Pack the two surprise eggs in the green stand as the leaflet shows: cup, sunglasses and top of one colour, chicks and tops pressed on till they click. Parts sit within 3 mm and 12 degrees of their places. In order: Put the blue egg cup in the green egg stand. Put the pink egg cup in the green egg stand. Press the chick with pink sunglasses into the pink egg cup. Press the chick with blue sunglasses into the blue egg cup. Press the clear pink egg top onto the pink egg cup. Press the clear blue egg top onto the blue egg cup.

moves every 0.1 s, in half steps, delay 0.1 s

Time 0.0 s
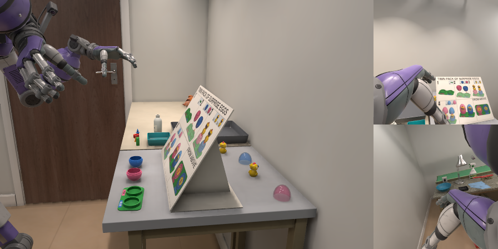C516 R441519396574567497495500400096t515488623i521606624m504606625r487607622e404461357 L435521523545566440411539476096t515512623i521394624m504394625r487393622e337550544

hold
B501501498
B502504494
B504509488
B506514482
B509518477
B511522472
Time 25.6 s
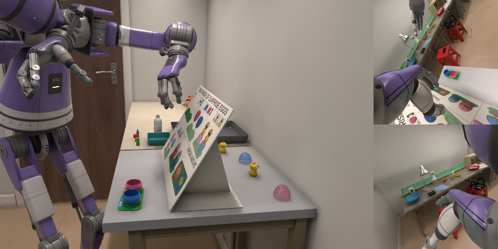C516 R435519399558567454438500422096t515488623i521606624m504606625r487607622e383462389 L492539466521598496544494590046t515484624i524423625m506423625r490460566e485497561

L560436564506476507500
L566442561504478507500
L578450560503480505500
L585466556501484506500
L594486552499488506500e501490498
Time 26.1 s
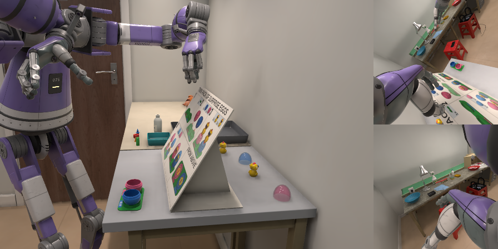C516 R435519399558567454438500422096t515488623i521606624m504606625r487607622e383461389 L506524482517599502526493596046t515484624i524423625m506423625r490460566e482490570

L593510546499492506500e505494488
L583538548501494504500
L568562552503498503500
L548580555
L532588550502500501500
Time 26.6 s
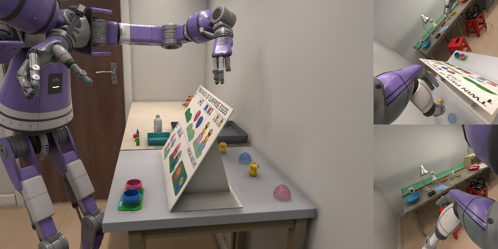C516 R435519399558567454438500422096t515488623i521606624m504606625r487607622e383461389 L530528497510599504519494598046t515484624i524423625m506423625r490460566e483491569

L526596551504498501500
L522596548
L517602545502502501500
L513600538e496530499
L506600525498502500500e495532495
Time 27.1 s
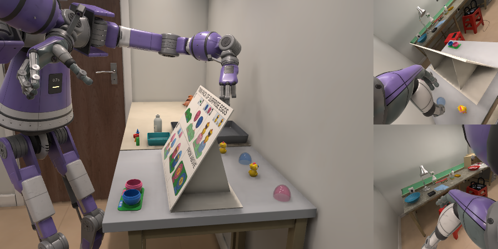C516 R435519399558567454438500422096t515488623i521606624m504606625r487607622e383461389 L537553510508599506519493598046t515484624i524423625m506423625r490460566e481501571

L497596515494502501500e492538494
L489590507492504502500
L485578499492504502500
L489560496494504499500
L491548496496502499500
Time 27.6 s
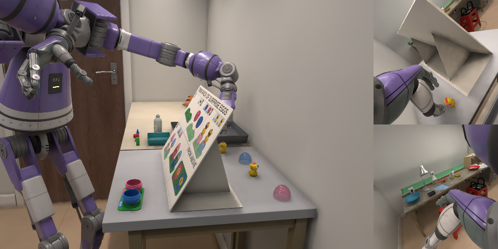C516 R435519399558567454438500422096t515488623i521606624m504606625r487607622e383461389 L536575513507600502521497598046t515484624i524423625m506423625r490460566e479510569

L495528497
L498510500498500500500
hold
hold
L504516501500502500500
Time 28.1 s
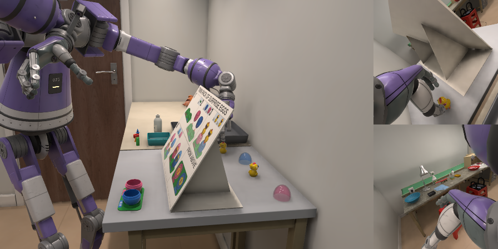C516 R435519399558567454438500422096t515488623i521606624m504606625r487607622e383461389 L535583513507600498523500597046t515484624i524423625m506423625r490460566e478514568

L511530502
L508534500500502500500
L504528499
L502518500
hold
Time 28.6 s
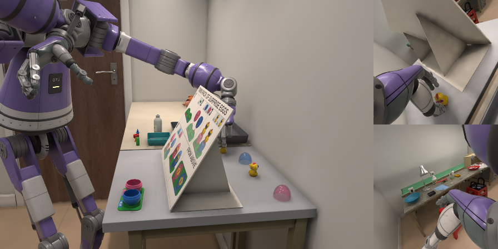C516 R435519399558567454438500422096t515488623i521606624m504606625r487607622e383461389 L536590513507600498524500597046t515484624i524423625m506423625r490460566e479517562

hold
Lt500497500i500503500m500502500
Lt500492500i500509500m500508500
Lt500488500i500512500m500511500
Lt500489500i500513500m500512500
Lt500490500i500511500m500511500
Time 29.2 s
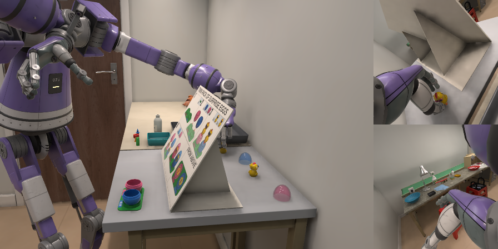C516 R435519399558567454438500422096t515488623i521606624m504606625r487607622e383461389 L537590513507600498524500597032t515477624i524430626m506430625r490460566e479517562

Lt500492500i500506500m500505500
Lt500501500i500502500m499500500
Lt500496499i499503499m500501499
Lt501492497i499505498m500504498r500500497
Lt501488497i499506498m500505498
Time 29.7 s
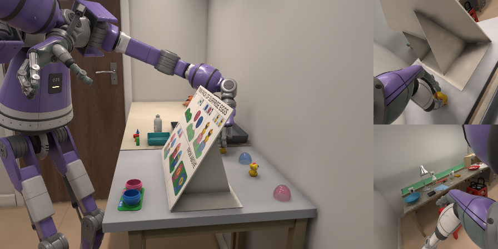C516 R435519399558567454438500422096t515488623i521606624m504606625r487607622e383461389 L537590513507600498524500597020t515472625i524438626m506437625r490460566e479517562

Lt501489497r500500497
Lt501488497i499507498m500506498r500500497
Lt501489497
Lr500500497
hold
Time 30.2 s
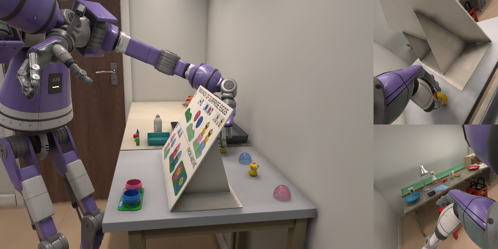C516 R435519399558567454438500422096t515488623i521606624m504606625r487607622e383461389 L537590513507600498524500597017t515470624i524439626m507438625r490460561e479517562

L500494500t501490497r500499497
L504470499499494494500t501491498i499506499m499504499r500499497
L507438496495486489500t501492498i499505499e492466561
L508412492495478487500t501493498m499503499r500499499e490452572
L507396488497474486500m500503499r500498499e490448564
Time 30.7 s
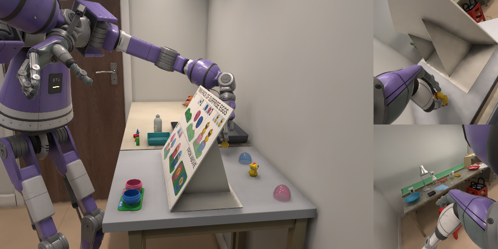C516 R435519399558567454438500422096t515488623i521606624m504606625r487607622e383461389 L538581512513599497517501599017t515471624i524439626m506438625r490459557e478514568

L506390480500474492500r500499500e494448543
L506386472502472500500t501494499i499504499e503450520
L504390466504470507500r500500501e510454500
L504388464505468513500
L503388462506468515500r500500501
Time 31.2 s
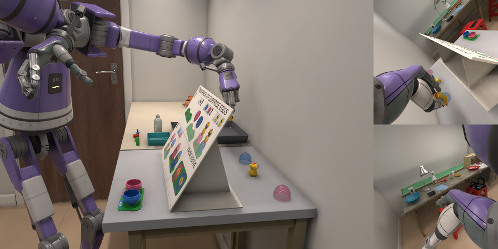C516 R435519399558567454438500422096t515488623i521606624m504606625r487607622e383461389 L539552506515599503492498600018t516471624i524439626m506438625r490457557e478501577

L501390461506466517500m500502499
L497392462506466515500r500501501
L492394457506466515500
L475406448506464515500e517452459
L455424441507462513500
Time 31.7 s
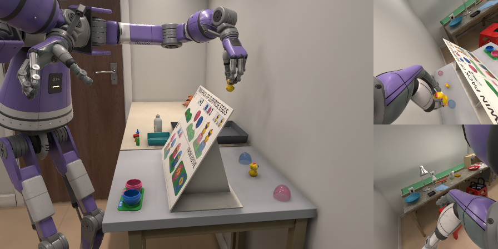C516 R435519399558567454438500422096t515488623i521606624m504606625r487607622e383461389 L538524495499599510462490592018t516471624i524439626m506438625r490458558e483490568

L435450435510464508500
L420468429511468504500
L413488428511470504500
L409494429511472504500e508476449
L410500431511472504500
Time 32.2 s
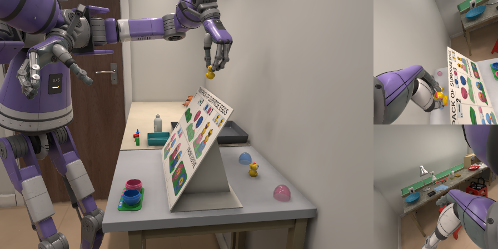C516 R435519399558567454438500422096t515488623i521606624m504606625r487607622e383462389 L520514480490598517439481577018t516471624i524439626m506438625r490458558e486482558

L407504429511472502500
L414520432506470501500
L416536431501468498500
L426560439496468493500
L436578445493470487500e499522445
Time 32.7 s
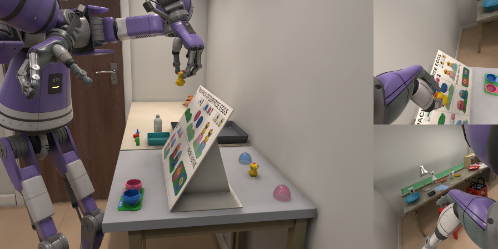C516 R435519399558567454438500422096t515488623i521606624m504606625r487607622e383462389 L495519460485597519420476555018t516471624i524439626m506438625r490458558e487479541

L443590452490470484500
L451592456488470482500
L453596458490470482500
L455596457492470481500
L453598456493470479500e472554414
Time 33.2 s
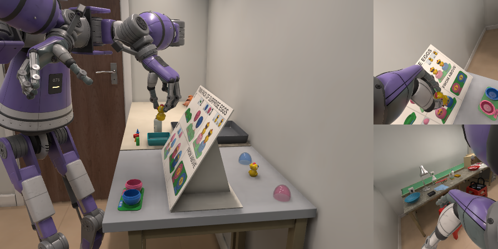C516 R435519399558567454438500422096t515488623i521606624m504606625r487607622e383462389 L482544448496600508405493531018t516471624i524439626m506438625r490458558e486488525

L453596456493470479500e461556411
L453594458495470481500e450564411
L454592460496468482500e441568413
L459578464498466490500
L465562471499464496500e439562442
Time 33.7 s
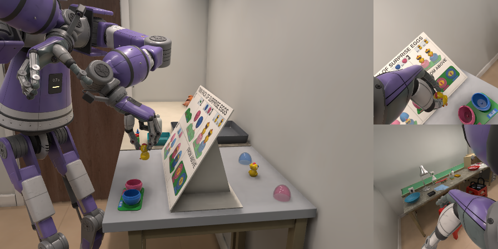C516 R435519399558567454438500422096t515488623i521606624m504606625r487607622e383461389 L470569436511599505401511503018t516471624i524439626m506438625r490458558e475505502

L475544481499468502500e449556465
L481532488499474506500e462542478
L486524491499478506500
L490518494499484504500
L495508495499492502500
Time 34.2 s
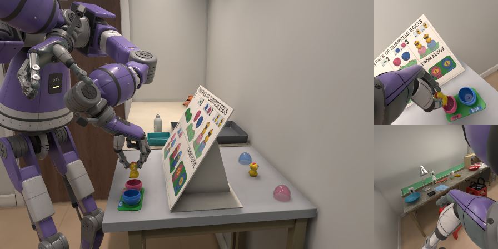C516 R435519399558567454438500422096t515488623i521606624m504606625r487607622e383461389 L464578432506600507403508478018t516471624i524439626m506438625r490458558e462517492

L498504499499496502500
hold
hold
L500514500501502494500
L499528502499504488500
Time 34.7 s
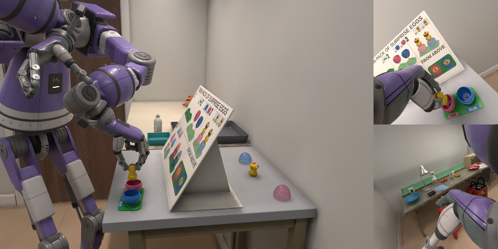C516 R435519399558567454438500422096t515488623i521606624m504606625r487607622e383461389 L463579432505600507403507475018t516471624i524439626m506438625r490458558e461518491

L496532501e484528502
L498528500e485528506
L500520502
L502512501
L500510500
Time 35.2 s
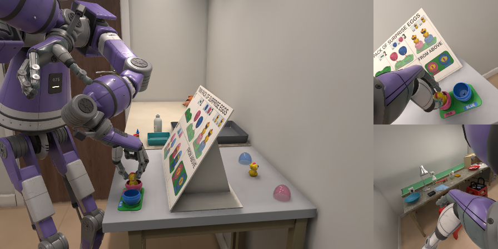C516 R435519399558567454438500422096t515488623i521606624m504606625r487607622e383461389 L463586432510599506403511476018t516471624i524439626m506438625r490458558e458523492

L500508500e494514501
L500508500e493518504
L500508500e493514504
Lt500494498i499504498e494508501
L500502500
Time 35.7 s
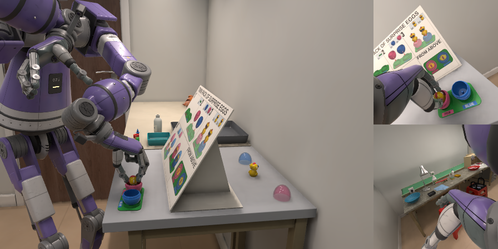C516 R435519399558567454438500422096t515488623i521606624m504606625r487607622e383461389 L463588432510599506403511476018t516471624i524439626m506438625r490458558e456526492

hold
hold
L500502500t500492499i499505499
L500506500t501488497i499507498m500505498
Lt501486496i499508497m500506498r500499499
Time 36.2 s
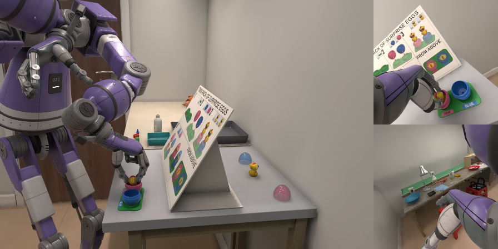C516 R435519399558567454438500422096t515488623i521606624m504606625r487607622e383461389 L463589432510599506403511476017t515471624i524439626m506438625r490458558e456527493

Lt501486496i499509497r500499498
L500498500
L500494500m499507498
L500490500
L500490500
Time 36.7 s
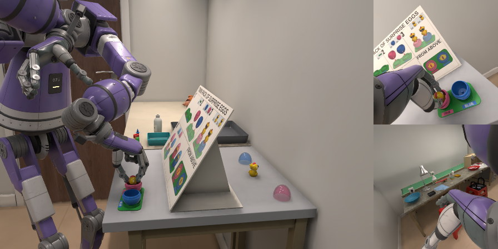C516 R435519399558567454438500422096t515488623i521606624m504606625r487607622e383461389 L463588432510599506403511476016t515470624i525440625m506438626r490457556e456527493

hold
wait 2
L502502501
L502506501
L502508501
L500506500t501489497i498506498m500505498
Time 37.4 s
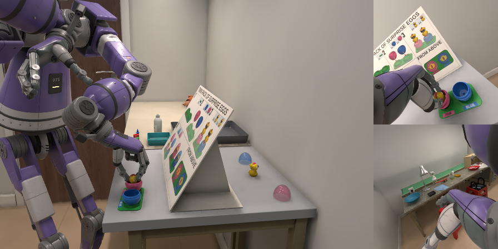C516 R435519399558567454438500422096t515488623i521606624m504606625r487607622e383461389 L463588432510599506403511476016t515470624i525440625m506439626r490457556e456527493

L500504500t500496499i499502499m500502499
Lt500501500i500499500m500499500
Lt500501500i501499500
Lt500502500i500498500m500498500
Lt500501500i500499500
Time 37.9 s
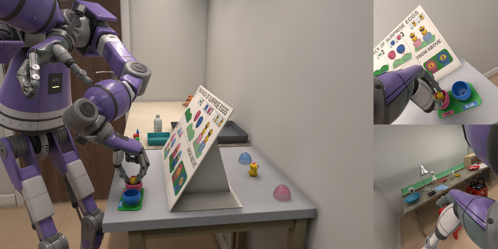C516 R435519399558567454438500422096t515488623i521606624m504606625r487607622e383461389 L464589432510599506403511476019t515472624i525439625m506437626r490457556e456527493

Lt500502500i500498500m500498500
L500496500t500507500i500491500m500492500r500501503
L500494500i500490500m500492500r500502506
Lt500504500i499492500r500502507
Lr500501505
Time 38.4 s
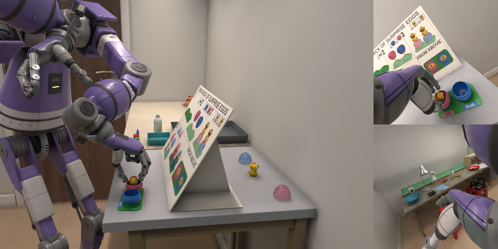C516 R435519399558567454438500422096t515488623i521606624m504606625r487607622e383461389 L464588432510599506403511476032t515478624i525431625m506430626r490458559e456527493

Lr500500504
hold
Lr500500502
hold
L500498500
L499482504492500502500
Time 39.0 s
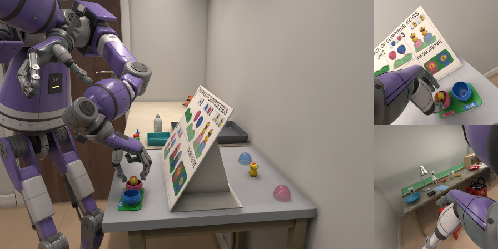C516 R435519399558567454438500422096t515488623i521606624m504606625r487607622e383461389 L464588432510599506403511476036t515479624i524427625m506428626r490459566e456527493

L498464511482502504500
L498446517475504508500
L497434521474510510500e556482555
L493438516486518511500
L490448509503528512500
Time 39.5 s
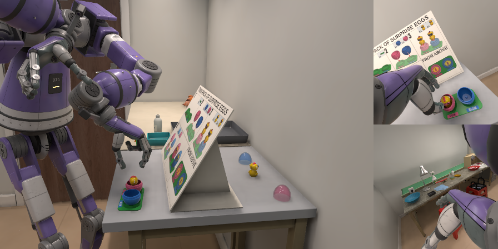C516 R435519399558567454438500422096t515488623i521606624m504606625r487607622e383461389 L463577435505599490402503479036t515479624i524427625m506428626r490460566e466525502

L488462501514532509500
L489470498518532506500e517458492
L489476496519530504500e514448482
L489476496520528499500e509450477
L495478495521518495500e499456471
